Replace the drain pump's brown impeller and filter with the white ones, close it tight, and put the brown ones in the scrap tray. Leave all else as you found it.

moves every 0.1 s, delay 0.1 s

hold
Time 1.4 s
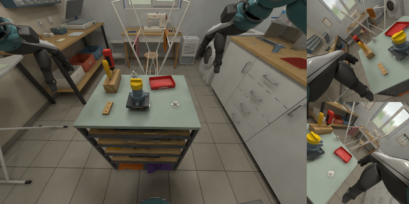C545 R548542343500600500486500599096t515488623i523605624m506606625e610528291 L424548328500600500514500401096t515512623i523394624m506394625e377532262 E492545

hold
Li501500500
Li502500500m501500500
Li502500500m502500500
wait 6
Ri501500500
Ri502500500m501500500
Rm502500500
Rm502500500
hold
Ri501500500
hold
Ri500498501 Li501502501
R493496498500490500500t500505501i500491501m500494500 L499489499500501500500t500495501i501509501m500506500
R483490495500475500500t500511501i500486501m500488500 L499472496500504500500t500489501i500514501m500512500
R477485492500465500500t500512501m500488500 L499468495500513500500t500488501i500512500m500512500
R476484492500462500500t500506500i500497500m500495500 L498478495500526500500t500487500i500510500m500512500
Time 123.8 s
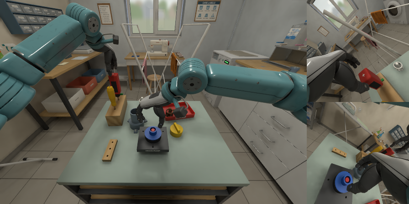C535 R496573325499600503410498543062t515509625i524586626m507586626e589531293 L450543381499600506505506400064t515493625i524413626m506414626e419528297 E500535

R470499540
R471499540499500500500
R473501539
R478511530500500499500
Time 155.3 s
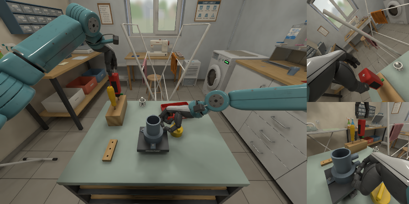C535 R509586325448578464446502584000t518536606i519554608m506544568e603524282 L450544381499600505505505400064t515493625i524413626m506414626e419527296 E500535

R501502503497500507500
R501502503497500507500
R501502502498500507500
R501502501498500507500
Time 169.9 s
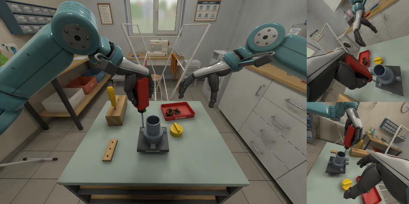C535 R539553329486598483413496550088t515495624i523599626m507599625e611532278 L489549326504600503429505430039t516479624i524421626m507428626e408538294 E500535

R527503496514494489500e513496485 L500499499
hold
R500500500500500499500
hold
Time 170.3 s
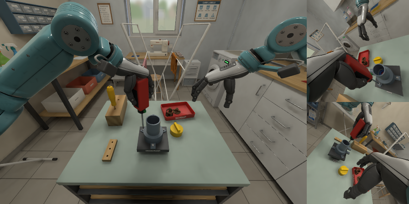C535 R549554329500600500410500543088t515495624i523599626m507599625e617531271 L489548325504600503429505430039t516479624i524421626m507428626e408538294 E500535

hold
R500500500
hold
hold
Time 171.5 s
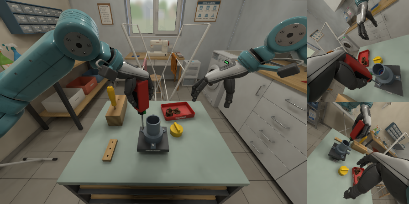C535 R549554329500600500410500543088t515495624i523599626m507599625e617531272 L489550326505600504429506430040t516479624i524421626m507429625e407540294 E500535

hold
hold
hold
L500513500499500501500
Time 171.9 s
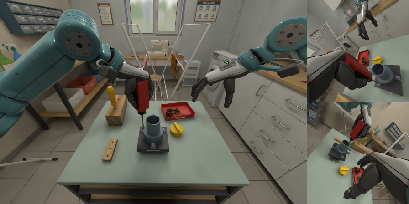C535 R549554329500600500410500543088t515495624i523599626m507599625e617531272 L489551326504600503429506430037t516479624i523425625m507429625e407540294 E500535

hold
hold
L500513501
hold
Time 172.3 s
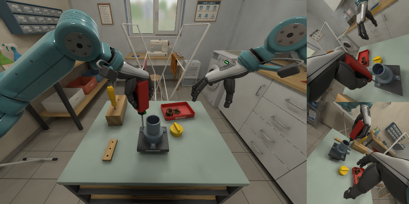C535 R549554329500600500410500543088t515495624i523599626m507599625e617531272 L489551326504600503429505430037t517479624i523425625m506429625e407540294 E500535

L500513501
hold
L500514501
hold
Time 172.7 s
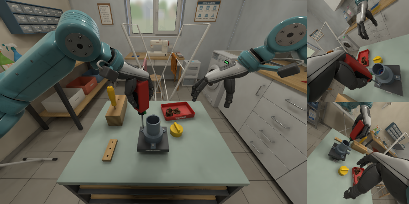C535 R549554329500600500410500543088t515495624i523599626m507599625e617531272 L489551326504600503429505430037t517479624i523425625m506429625e407540294 E500535

hold
hold
L499514500
hold
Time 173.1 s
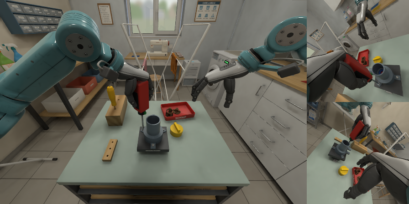C535 R549554329500600500410500543088t515495624i523599626m507599625e617531272 L489551326504600503429505430037t517479624i523425625m506429625e407540294 E500535

hold
hold
L500513501
hold
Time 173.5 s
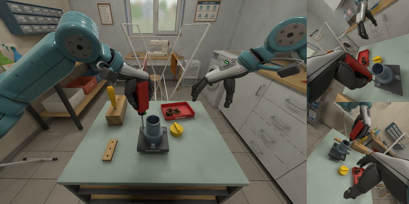C535 R549553329500600500410500543088t515495624i523599626m507599625e617531272 L488551326504600503429506430037t517479624i523425625m506429625e407541294 E500535

hold
hold
hold
hold
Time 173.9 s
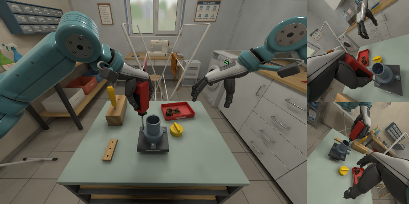C535 R549553329500600500410500543088t515495624i523599626m507599625e617531272 L488551326504600503430505429036t525480624i523425625m506432625e407541294 E500535

hold
hold
hold
L501509500499496501500
L500505500499490501500
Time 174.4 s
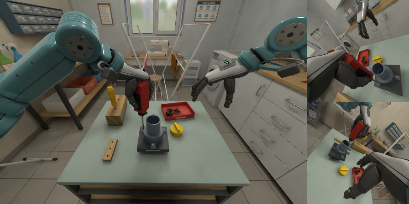C535 R549553329500600500410500543088t515495624i523599626m507599625e617531272 L488551326504600503430505429036t525480624i523425625m506432625e407540294 E500535

L500501500500488501500
L500498500500488501500
L500495500500492500500t498474493m500515495
L500492500
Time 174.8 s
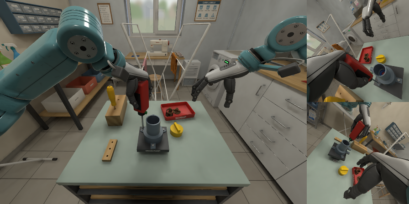C535 R549553329500600500410500543088t515495624i523599626m507599625e617530271 L488551325503600503443504418037t521479624i523425625m506430626e409538294 E500535

L500490500
L499492498
L494495491500503500500t500475493m499517494
L488497483500505500500
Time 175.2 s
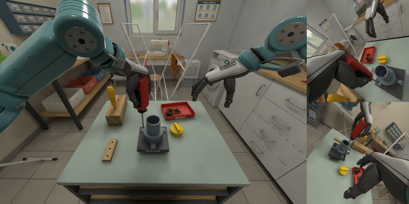C535 R549553329500600500410500543088t515495624i523599626m507599625e617530271 L488548325503600503445504417037t521479624i523425625m506430626e410536294 E500535

L490498474500506500500
L499499467500507500500t501475493i499501500e491497495
L511499468500507500500
L520499472500507501500
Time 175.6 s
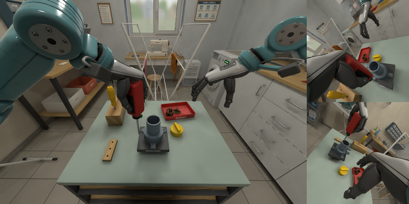C535 R549554329500600500410500543088t515495624i523599626m507599625e617530271 L485547315503600503438505422037t521479624i523425625m505430626e405536292 E500535

L526500482500506501500
L527500491500505500500
L522501499500505500500
L515502502
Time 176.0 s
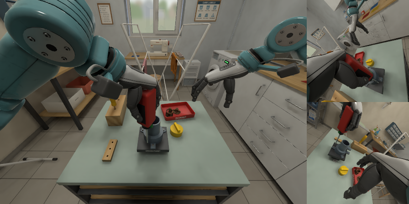C535 R549554329500600500410500543088t515495624i523599626m507599625e617530271 L495548307503600504431504428037t522479624i522424625m505430626e412534295 E500535

L507502503
L502500501500501499500
L500499500
hold
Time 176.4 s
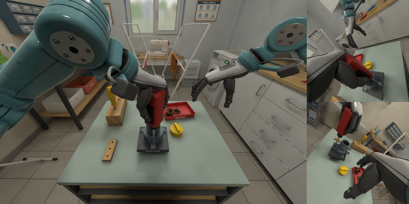C535 R549554329500600500410500543088t515495624i523599626m507599625e617530271 L499548307503600503429504430037t522479624i522424625m505430626e415534296 E500535

Lt501475493
hold
hold
L498501501498500500500
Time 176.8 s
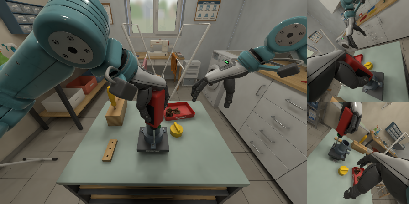C535 R549554329500600500410500543088t515495624i523599626m507599625e617530271 L499548307503600503429505430036t523479624i522424625m505430626e415535296 E500535

L497503503497500500500
L498503503
L500503501
L500505499
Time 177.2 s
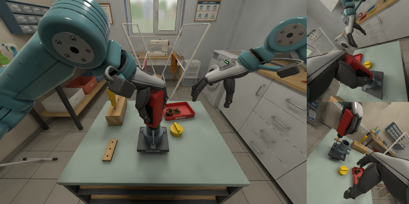C535 R549554329500600500410500543088t515495624i523599626m507599625e617531271 L498549308503600501429503430036t524479624i522424625m505430626e414536296 E500535

L500507499
L500509500
L500512500
L500513500
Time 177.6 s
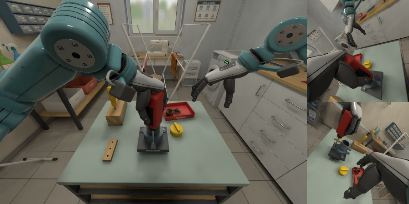C535 R549554329500600500410500543088t515495624i523599626m507599625e617531271 L498551308504600501429504430036t524479624i522425625m505431625e414537296 E500535

L500513501499500501500t494474493m501513496
hold
hold
hold
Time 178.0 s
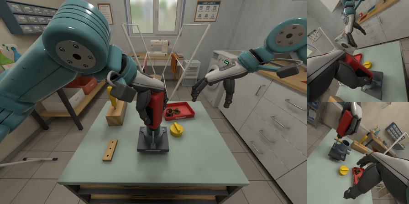C535 R549554329500600500410500543088t515495624i523599626m507599625e617531272 L498551308504600501429504430036t523479624i522425625m506431625e414537297 E500535

L499513500
hold
L500514501
hold
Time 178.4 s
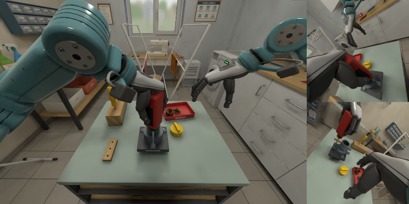C535 R549554329500600500410500543088t515495624i523599626m507599625e617531272 L498551308504600501429504430036t523479624i522425625m506431625e414537297 E500535

hold
hold
L499514500
hold
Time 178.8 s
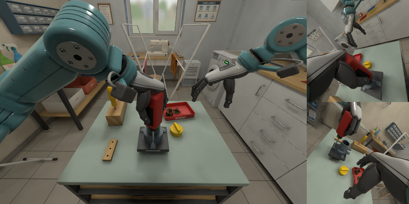C535 R549554329500600500410500543088t515495624i523599626m507599625e617531272 L498551308504600501429504430036t523479624i522425625m506431625e414537297 E500535

hold
L500514501
hold
hold
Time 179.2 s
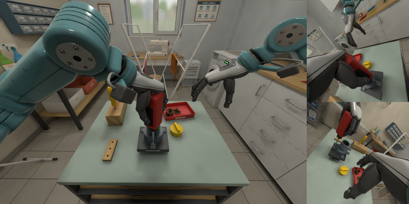C535 R549554329500600500410500543088t515495624i523599626m507599625e617531272 L498551308504600501429504430036t523479624i522425625m506431625e414537297 E500535

hold
L499514500
hold
hold
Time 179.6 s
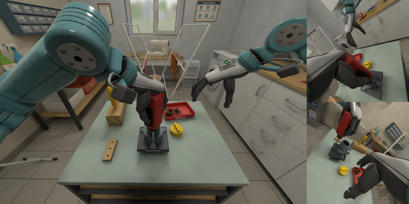C535 R549554329500600500410500543088t515495624i523599626m507599625e617531272 L498552308504600501429504430036t523479624i522425625m506431625e414537297 E500535

hold
L500513501
hold
hold
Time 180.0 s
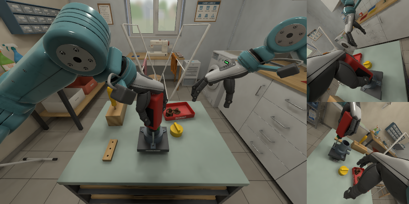C535 R549554329500600500410500543088t515495624i523599626m507599625e617531272 L498552308504600501429504429036t525479624i522425625m506432625e414538297 E500535

hold
hold
hold
hold
L500509500499500501500
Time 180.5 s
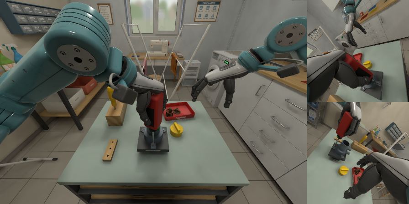C535 R549554329500600500410500543088t515495624i523599626m507599625e617531272 L498552309504600501430504429036t525479624i522425625m506432625e414537297 E500535

L500505500499498501500
L500502500500497501500
L500498499500497501500
L500495499500498500500
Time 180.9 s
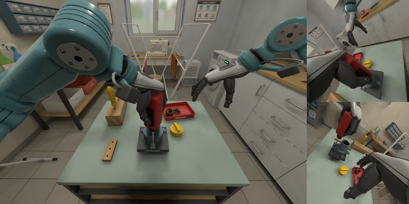C535 R549554329500600500410500543088t515495624i523599626m507599625e617530271 L498551308503600501433503426036t524479624i522425625m506431625e415536296 E500535

L500492500t495475493m500515495
L500490500
L502487500
L511492497
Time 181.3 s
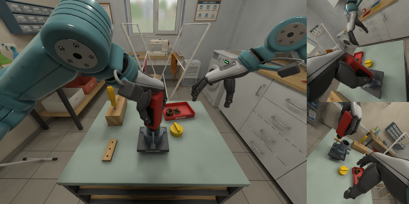C535 R549554329500600500410500543088t515495624i523599626m507599625e617530271 L498549308503600501434503425037t523478624i522424625m506430626e415535296 E500535

L522497498500502500500
L529500505500503501500
L529500515500503500500t498475493m499516494
L522500525500502500500
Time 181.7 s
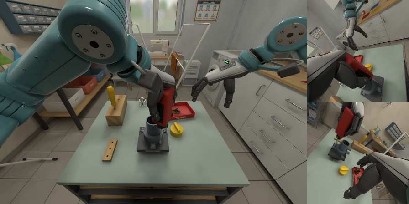C535 R549554329500600500410500543088t515495624i523599626m507599625e617530271 L506547308503600501432502426037t522479625i522424625m506430626e423532298 E500535

L513500531500502500500
L503499531500502499500
L495499526500502499500
L490501519
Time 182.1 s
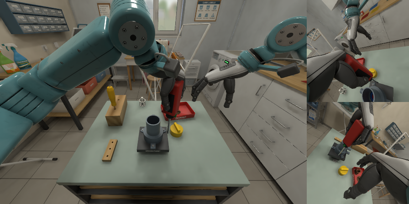C535 R549554329500600500410500543088t515495624i523599626m507599625e616530271 L513548320503600500430502429036t522478625i522424625m505430626e429533299 E500535

L490502512501501500500t499475493
L494501505
L497500501
hold
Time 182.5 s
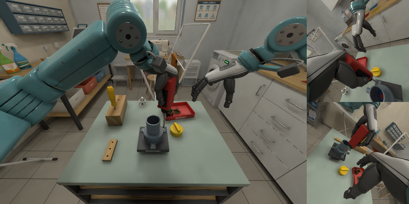C535 R549554329500600500410500543088t515495624i523599626m507599625e617530271 L509548326503600501429503430036t523478625i522424625m505430626e427535299 E500535

hold
Lt500475493
hold
hold
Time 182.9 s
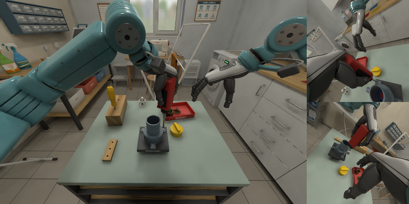C535 R549554329500600500410500543088t515495624i523599626m507599625e617530271 L509548326503600501429503430036t523478625i522424625m505430626e426535299 E500535

L500502500499500500500e497498499
L500505500
L500506500
L500508500
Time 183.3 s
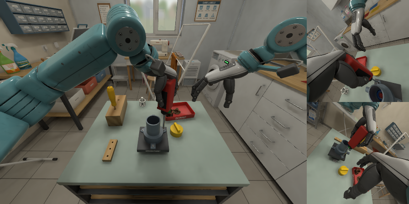C535 R549554329500600500410500543088t515495624i523599626m507599625e617531271 L509550326503600500429502430036t523478624i522424625m505430626e426535299 E500535

L500510500
L500513500499500500500
L500513501
Lt495475492m501514495
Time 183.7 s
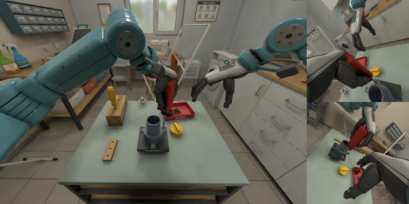C535 R549554329500600500410500543088t515495624i523599626m507599625e617531272 L509551326504600501429504430036t523479625i522424625m505431625e425536299 E500535

L500513501
hold
hold
L499514501
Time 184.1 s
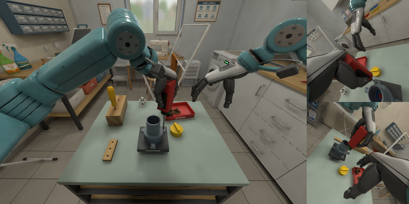C535 R549554329500600500410500543088t515495624i523599626m507599625e617531272 L509551326504600501429504430037t522479624i522425625m506430625e425536299 E500535

hold
hold
hold
hold
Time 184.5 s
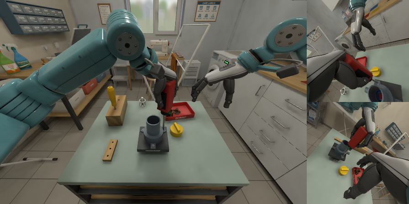C535 R549554329500600500410500543088t515495624i523599626m507599625e617531272 L509551326504600501429504430037t522479624i522425625m506430625e425536299 E500535

L500514500
hold
hold
L500514501
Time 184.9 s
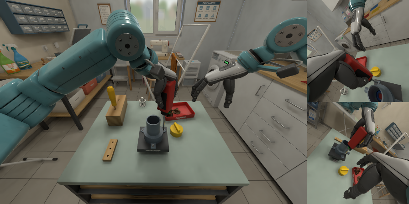C535 R549554329500600500410500543088t515495624i523599626m507599625e617531272 L509551326504600501429504430037t521479624i522425625m506430625e425536299 E500535

hold
hold
hold
L499514501
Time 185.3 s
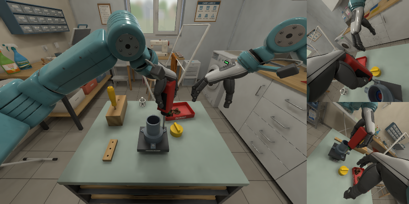C535 R549554329500600500410500543088t515495624i523599626m507599625e617531272 L509551326504600501429504430037t521479624i522425625m506430625e425536299 E500535

hold
hold
hold
hold
